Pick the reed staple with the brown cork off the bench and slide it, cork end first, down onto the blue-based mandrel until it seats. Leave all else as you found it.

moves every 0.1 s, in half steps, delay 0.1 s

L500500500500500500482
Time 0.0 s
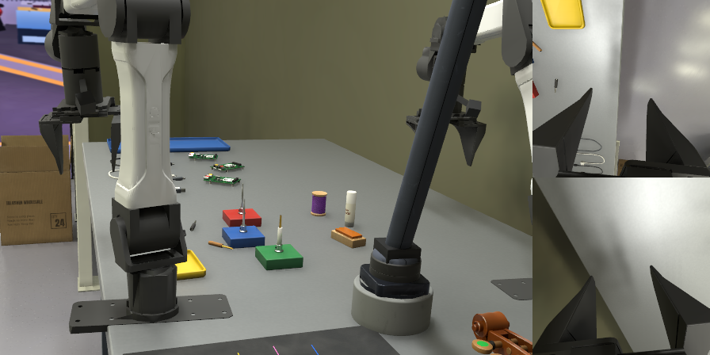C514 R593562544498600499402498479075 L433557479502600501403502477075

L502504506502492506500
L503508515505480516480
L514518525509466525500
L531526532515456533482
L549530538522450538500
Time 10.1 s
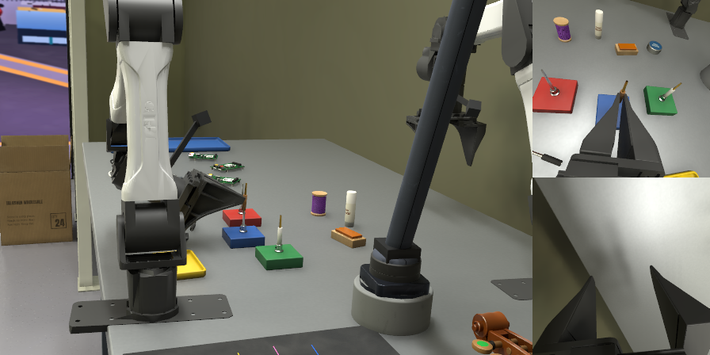C514 R593562544498600499402498479075 L494573496586551508519484403006

L499544496505504523500
L498552494504504528500
L496562493500504533500
L495572492498506537500
L494586487492508539500
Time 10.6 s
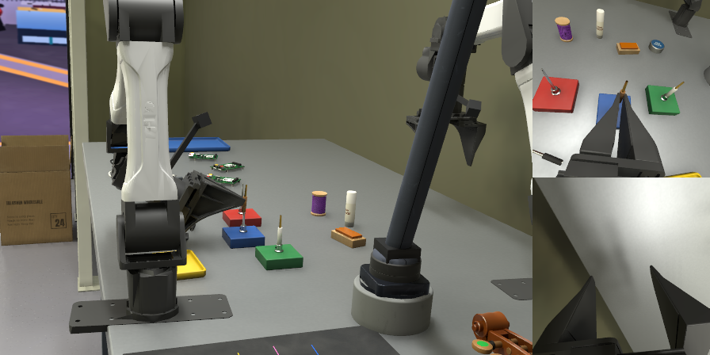C514 R593562544498600499402498479075 L494574497585552511521486403006

L492596484489510541500
L492600484
hold
hold
hold
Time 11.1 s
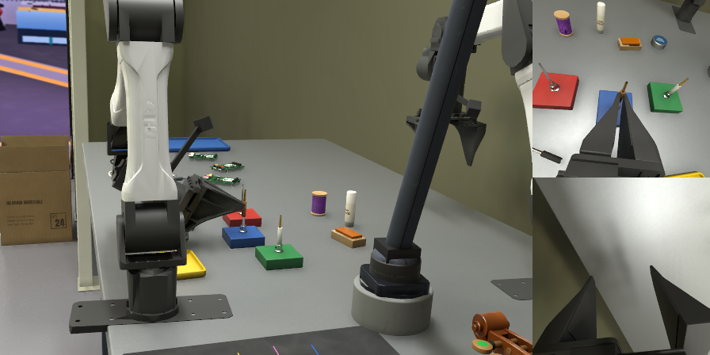C514 R593562544498600499402498479075 L493580496581558509520487403006

L490554485492506524500
L486550485495506522500
L484550487
L484554487496508524500
L486558485495508525500
L487562487
L487568487494510528500
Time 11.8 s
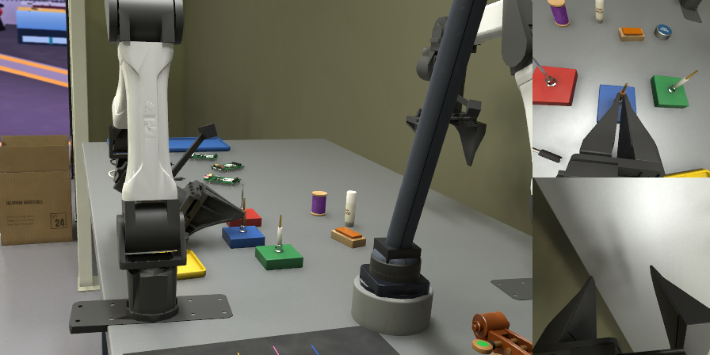C514 R593562544498600499402498479075 L493580496581559509520487403006

L486572485
L486574485
hold
hold
L492540491498506518500
L498514497498502508518
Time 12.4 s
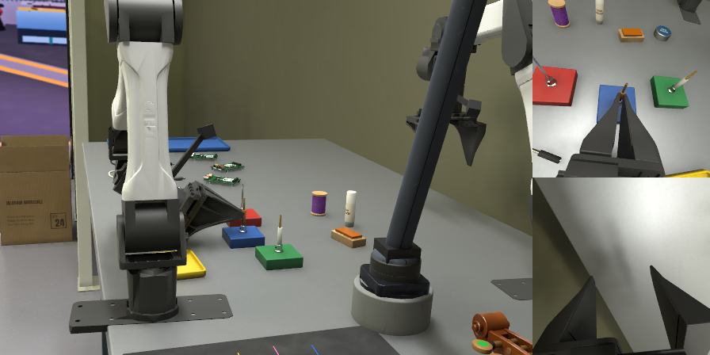C514 R593562544498600499402498479075 L493580496581557509520487403006

L498508497499502506500
hold
L501504497499500503500
L499504498
L489502498499502503500
L477498498499502503512
L463480495
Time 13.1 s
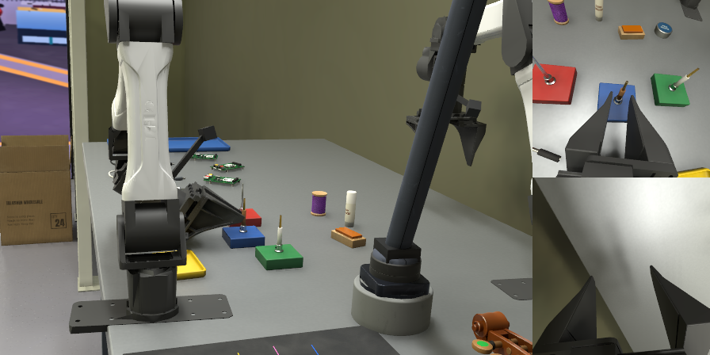C514 R593562544498600499402498479075 L492580496581558509520486403033

L451460494502504503524
L444438487
L446422476501508502519
L456410469
L466406467498510501500
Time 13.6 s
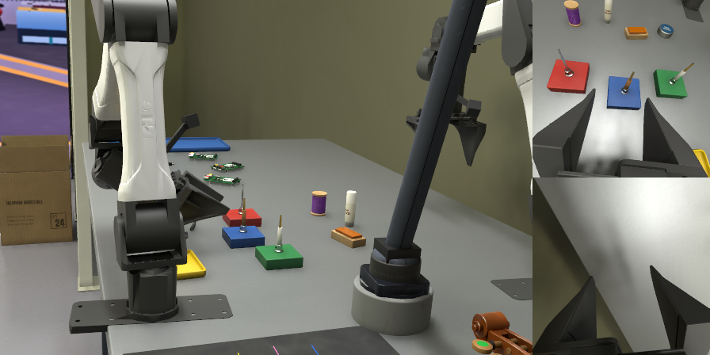C514 R593562544498600499402498479075 L483573497581558511522488403075

L477416469497510499500
L484434472
L492456477
hold
hold
